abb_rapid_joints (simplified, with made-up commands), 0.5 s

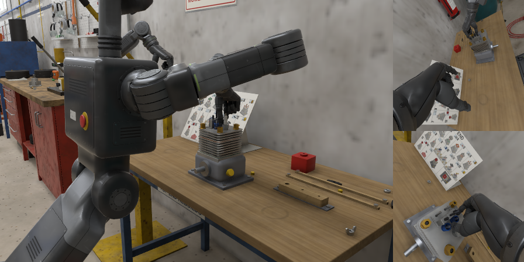R joints 114 29 -102 119 -112 65 -107, 436 -6 975, -1 0 -100, 91 42 -1, 11, tips 15 28 124, 15 65 126, 7 43 74, -10 40 66, -22 39 60. L joints 86 74 -45 96 114 -96 -29, 410 364 1113, -1 0 -100, -50 87 0, 61, tips 15 4 125, 15 -101 125, 7 -44 74, -10 -40 66, -22 -39 60. Torso joints 251. Base. Camera -352 -892 1233, 58 78 -24, 80 -60 -1
T_ROB_R: MoveAbsJ [113.5,28.5,-102.4,118.6,-111.7,64.8,-106.5], v10, fine, tool0;
T_ROB_R: g_MoveTo 10.9;
T_ROB_R: Set_thumb [15.2,28.3,124.0];
T_ROB_R: Set_index [15.3,65.2,125.9];
T_ROB_R: Set_middle [6.7,43.3,74.0];
T_ROB_R: Set_ring [-10.3,40.2,65.9];
T_ROB_R: Set_little [-21.7,39.0,59.6];
T_ROB_L: MoveAbsJ [86.1,73.6,-45.1,96.0,113.8,-96.0,-29.5], v10, fine, tool0;
T_ROB_L: g_MoveTo 61.2;
T_ROB_L: Set_thumb [15.2,4.1,124.9];
T_ROB_L: Set_index [15.2,-100.7,125.0];
T_ROB_L: Set_middle [6.5,-43.5,74.1];
T_ROB_L: Set_ring [-9.8,-40.3,66.0];
T_ROB_L: Set_little [-21.7,-38.9,59.9];
Set_torso [251.2];
Set_base [0.0,0.0,0.0];

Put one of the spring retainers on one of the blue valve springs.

T_ROB_R: MoveAbsJ [115.0,28.6,-101.5,118.1,-109.4,65.2,-107.7], v20, fine, tool0;
T_ROB_R: Set_thumb [15.1,28.3,124.0];
T_ROB_R: Set_index [14.4,64.7,125.8];
T_ROB_R: Set_middle [6.6,43.4,73.9];
T_ROB_R: Set_ring [-10.4,40.1,65.6];
T_ROB_R: Set_little [-21.0,39.1,59.0];
T_ROB_L: MoveAbsJ [83.1,72.4,-46.0,95.9,113.5,-93.6,-33.0], v30, fine, tool0;
T_ROB_L: g_MoveTo 67.1;
T_ROB_L: Set_thumb [15.4,8.7,124.0];
T_ROB_L: Set_index [15.5,-96.7,125.2];
T_ROB_L: Set_middle [6.5,-43.5,74.2];
T_ROB_L: Set_ring [-9.8,-40.3,65.5];
T_ROB_L: Set_little [-21.5,-38.9,60.0];
Set_base [-0.1,-0.1,0.0];
